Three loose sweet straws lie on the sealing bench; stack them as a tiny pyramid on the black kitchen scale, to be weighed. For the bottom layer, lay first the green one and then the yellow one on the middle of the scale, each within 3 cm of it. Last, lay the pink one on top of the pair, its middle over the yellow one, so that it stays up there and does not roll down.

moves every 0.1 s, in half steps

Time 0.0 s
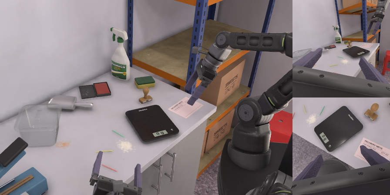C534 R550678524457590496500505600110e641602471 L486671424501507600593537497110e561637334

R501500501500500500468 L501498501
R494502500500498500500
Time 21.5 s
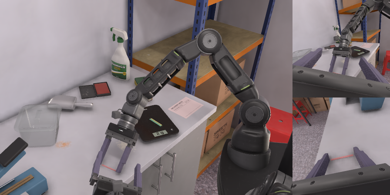C534 R474712454464567435412500548072e562617525 L486671424501507600593536497110e562637334

hold
R503498500500500500497
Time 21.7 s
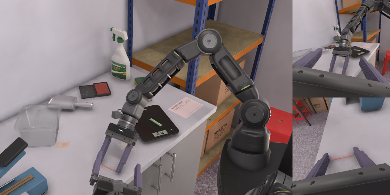C534 R474712454464567435412500548069e562617525 L486671424501507600593536497110e562637334

hold
R503498503500500500497
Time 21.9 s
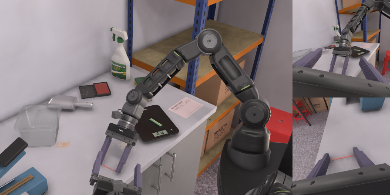C534 R474712454465567435412500548066e562617525 L486671424501507600593536497110e562637334

hold
R501500501500500500497
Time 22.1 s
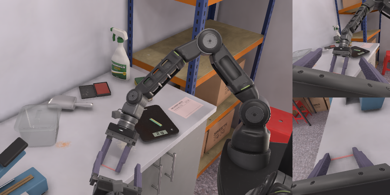C534 R474712454465567435412500548065e562617525 L486671424501507600593536497110e562637334

hold
hold
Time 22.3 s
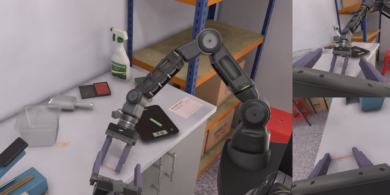C534 R474712454465567435412500548065e562617525 L486671424501507600593536497110e562637334

R503500500500500500496
R503500500500500500509
hold
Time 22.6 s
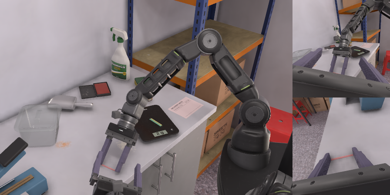C534 R474712454464567435412500548064e562617525 L486671424501507600593536497110e562637334

hold
R503500500501500501497
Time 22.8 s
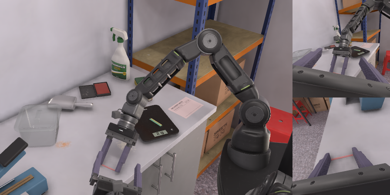C534 R474712454464567435412500548064e562617525 L486671424501507600593536497110e562637334

R503500500501500501496
R501498501500500500509
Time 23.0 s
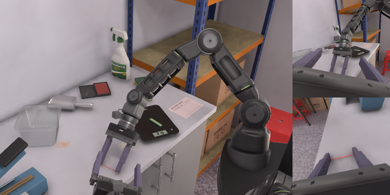C534 R474712454464567435412499548064e563617525 L486671424501507600593536497110e562637334

hold
hold
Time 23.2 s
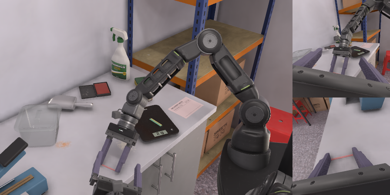C534 R474712454464567435412500548064e562617525 L486671424501507600593536497110e562637334

hold
R503498500499500501497
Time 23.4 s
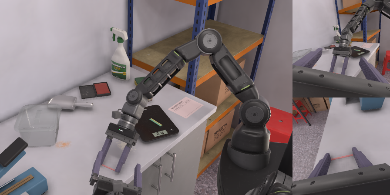C534 R474712454464567435412499548064e562617525 L486671424501507600593536497110e562637334

R503498500499500501509
R501498501500500500500
